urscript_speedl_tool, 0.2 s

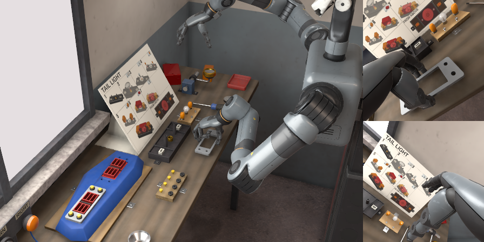R 54 822 1749, 0 100 0, -96 0 28, 96, tips 17 -13 122, 29 106 123, 6 107 125, -18 107 121. L 115 1155 1574, -1 100 1, 92 1 -40, 56, tips 17 -10 124, 27 -83 125, 6 -83 124, -13 -40 61. Base. Camera 1181, 0 56 83, 100 -1 0

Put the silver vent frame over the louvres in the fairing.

speedl(in_tool([0.000, 0.000, 0.000, 0.00, 0.00, 0.00]), a=5) # right
rq_move(0) # right
set_thumb([0.000, 0.000, 0.000]) # right
set_index([0.000, 0.000, 0.000]) # right
set_middle([0.000, 0.000, 0.000]) # right
set_ring([0.000, 0.000, 0.000]) # right
speedl(in_tool([-0.034, -0.026, -0.104, 0.00, 0.00, 0.00]), a=5) # left
rq_move(145) # left
set_thumb([0.000, 0.000, 0.000]) # left
set_index([0.000, 0.000, 0.000]) # left
set_middle([0.000, 0.006, 0.002]) # left
set_ring([0.000, 0.000, -0.009]) # left
set_base([0.000, 0.000, 0.00])
